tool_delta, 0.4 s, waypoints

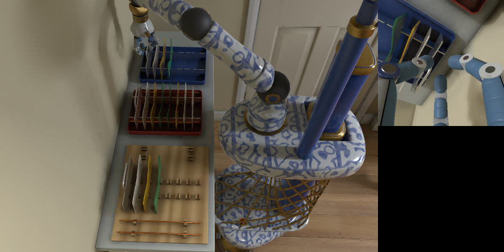R -200 957 1122, -3 100 1, -100 -3 5, 23, tips 0 -20 146, 17 10 147, -17 9 146. Base. Camera 1143, -1 80 60, 100 2 0

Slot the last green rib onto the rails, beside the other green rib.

R648473505498499500501t500499500i500500500m500500500 B500500500
